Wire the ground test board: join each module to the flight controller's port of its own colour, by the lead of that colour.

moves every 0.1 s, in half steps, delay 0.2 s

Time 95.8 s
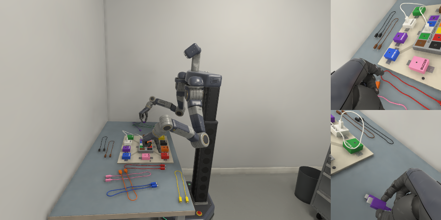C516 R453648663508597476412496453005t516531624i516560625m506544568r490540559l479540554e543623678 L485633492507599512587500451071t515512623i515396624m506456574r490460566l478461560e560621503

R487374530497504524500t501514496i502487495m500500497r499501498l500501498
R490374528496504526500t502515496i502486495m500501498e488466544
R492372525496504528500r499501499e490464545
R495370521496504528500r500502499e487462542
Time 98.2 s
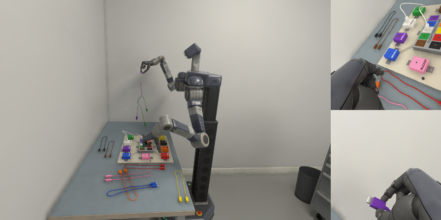C516 R447532675459586470422450461005t516532624i516559625m506545563r490543556l478541551e522568716 L485633492507599512587500451071t515512623i515396624m506456574r490460566l478461560e560621503

hold
hold
hold
hold
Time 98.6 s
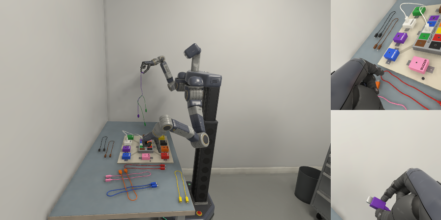C516 R447532675459586470422450462005t516532625i516559625m506545563r490543556l478541551e522568716 L485633492507599512587500451071t515512623i515396624m506456574r490460566l478461560e560621503

hold
hold
hold
hold
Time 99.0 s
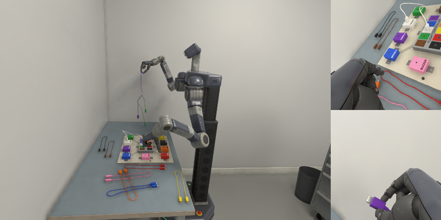C516 R447532675459586470422450461005t516532625i516559625m506545563r490543556l478541551e522568716 L485633492507599512587500451071t515512623i515396624m506456574r490460566l478461560e560621503

hold
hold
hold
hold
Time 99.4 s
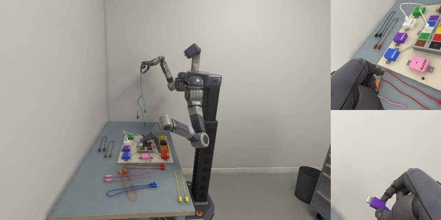C516 R447532675459586470422450461005t516532625i516559625m506545563r490543556l478541551e522568716 L485633492507599512587500451071t515512623i515396624m506456574r490460566l478461560e560621503

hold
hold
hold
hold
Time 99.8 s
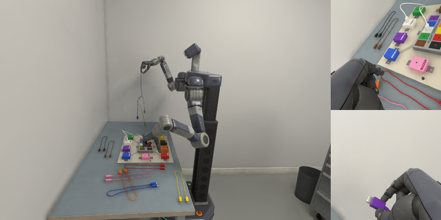C516 R447532675459586470422450461005t516532625i516559625m506545563r490543556l478541551e522568716 L485633492507599512587500451071t515512623i515396624m506456574r490460566l478461560e560621503

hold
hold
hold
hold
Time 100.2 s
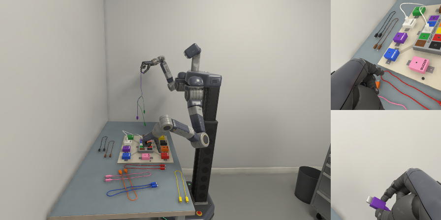C516 R447532675459586470422450461005t516532625i516559625m506545563r490543556l478541551e522568716 L485633492507599512587500451071t515512623i515396624m506456574r490460566l478461560e560621503

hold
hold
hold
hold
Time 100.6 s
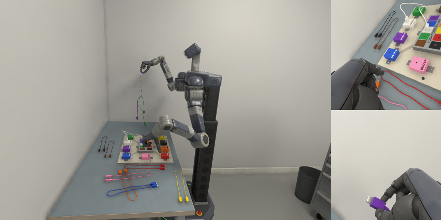C516 R447532675459586470422450461005t516532625i516559625m506545563r490543556l478541551e522568716 L485633492507599512587500451071t515512623i515396624m506456574r490460566l478461560e560621503

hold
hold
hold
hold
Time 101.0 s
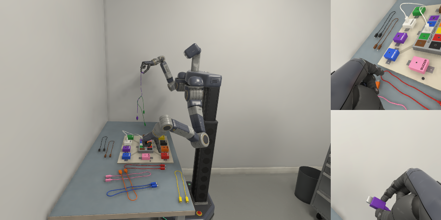C516 R447532675459586470422450461005t516532625i516559625m506545563r490543556l478541551e522568716 L485633492507599512587500451071t515512623i515396624m506456574r490460566l478461560e560621503

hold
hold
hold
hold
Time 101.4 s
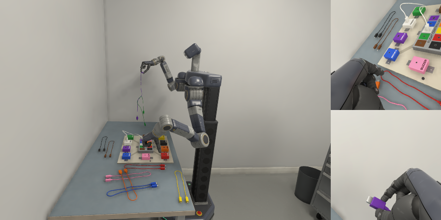C516 R447532675459586470422450461005t516532625i516559625m506545563r490543556l478541551e522568716 L485633492507599512587500451071t515512623i515396624m506456574r490460566l478461560e560621503

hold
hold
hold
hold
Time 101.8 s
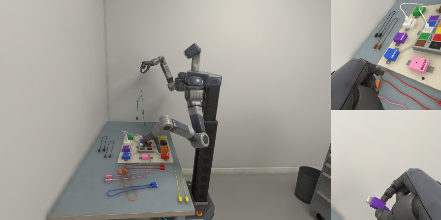C516 R447532675459586470422450461005t516532625i516559625m506545563r490543556l478541551e522568716 L485633492507599512587500451071t515512623i515396624m506456574r490460566l478461560e560621503

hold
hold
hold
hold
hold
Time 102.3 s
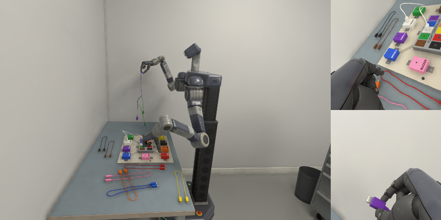C516 R447532675459586470422450461005t516532625i516559625m506545563r490543556l478541551e522568716 L485633492507599512587500451071t515512623i515396624m506456574r490460566l478461560e560621503

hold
Re479510493
Re456522484
Re447526478
R503498497e448522476 Lt500498501i500502501
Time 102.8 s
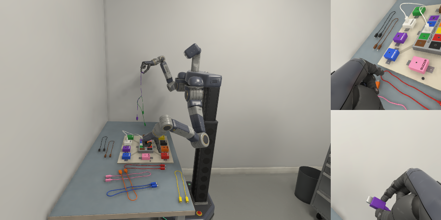C516 R447532675459586470422450461005t516532625i516559625m506545563r490543556l478541551e520569716 L485633492507599512587500451071t515512623i515396624m506456574r490460566l478461560e560621503

R505492489e461508483 Lt500490501i500511501
R507482479 Lt500488501i500512501
R510474465 Lt500487501i500512500
R512474454 Li500510500
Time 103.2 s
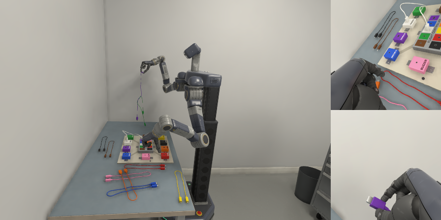C516 R447531674459586470422450462005t516532625i516559625m506545563r490543556l478541551e510573711 L485633492507599512587500451063t515508624i515404626m506456574r490460566l478461560e560621503

R515478440 Lt500496499i500511500
R518482430t502511497i501490496 Lt500497498i500511500
R521488423t501507498i500494498e486472497 Lt500492499i500511499
R524492419m500500501r500500501l500500501 Lt500490500i500512500
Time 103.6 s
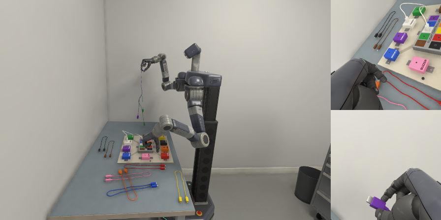C516 R449526662459586471422450462005t517532625i516559625m506545563r490543556l478541551e506568711 L485633492507599512587500451045t515496625i515418626m506456574r490460566l478461560e560621503

R526494418t500507498 Lt500489500i500512500
R524494417t500508498i501492498 Lt500489500i500504500
R524494417 Lt500490500i500505500
R524494419t499507498i501493498e478452487 Lt500490500
